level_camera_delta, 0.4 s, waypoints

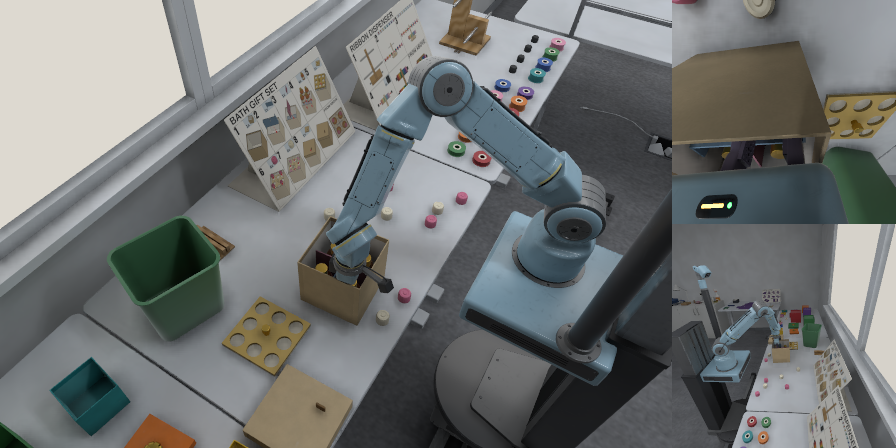R 34 984 652, -1 100 1, -37 1 -93, 28. Base. Camera 1093, 0 76 65, 100 -1 0

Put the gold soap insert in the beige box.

R500495500499500501514 B500501500
